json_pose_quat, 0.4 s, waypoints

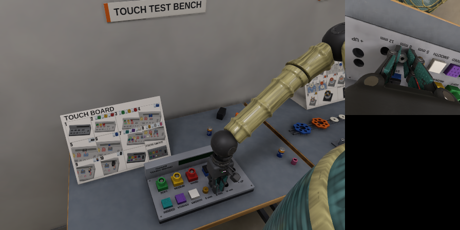R 500 -26 54, 1 -1 -100, -4 100 -1, 18. Base. Camera 52 279 799, 76 -22 -61, -29 -96 -1
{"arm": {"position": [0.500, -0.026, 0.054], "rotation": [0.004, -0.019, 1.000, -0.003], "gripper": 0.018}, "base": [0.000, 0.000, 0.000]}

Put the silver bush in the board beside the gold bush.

{"arm": {"position": [0.500, -0.027, 0.050], "gripper": 0.037}}
